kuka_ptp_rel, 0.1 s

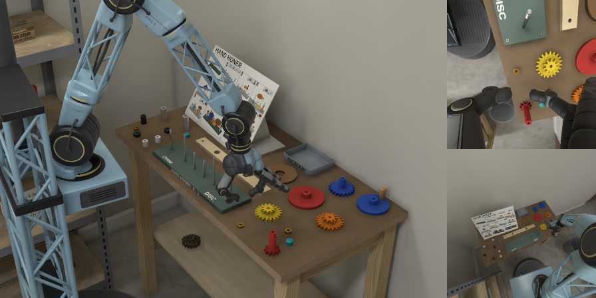R joints 30 18 -7 127 9 31 -38, 478 -296 116, 8 -1 -100, 99 -11 8, 31, tips 0 -30 158, 30 122 159, 0 25 160, -30 123 159. Torso joints 496. Base. Camera -333 -1745 1321, 39 76 -53, 89 -46 0

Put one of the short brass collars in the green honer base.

PTP_REL {A1 -0.80, A2 0.77, A3 -0.73, A4 0.74, A5 0.84, A6 -1.83, A7 3.14}
GRIP(30.0)
